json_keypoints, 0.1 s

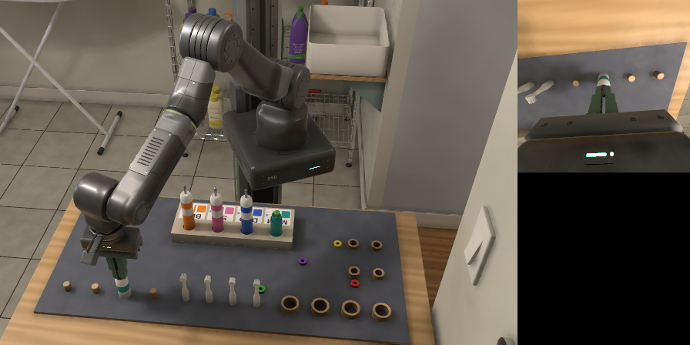R 445 -522 81, 0 0 -100, -43 -90 0, 5. Base. Camera 1273 -495 1026, -72 25 -65, 33 94 0
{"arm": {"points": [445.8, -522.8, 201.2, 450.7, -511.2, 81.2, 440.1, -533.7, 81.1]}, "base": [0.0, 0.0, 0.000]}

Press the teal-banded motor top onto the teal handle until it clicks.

{"arm": {"points": [445.8, -522.6, 202.1, 449.9, -513.1, 82.1, 441.1, -531.6, 82.1]}, "base": [0.1, -0.2, 0.000]}
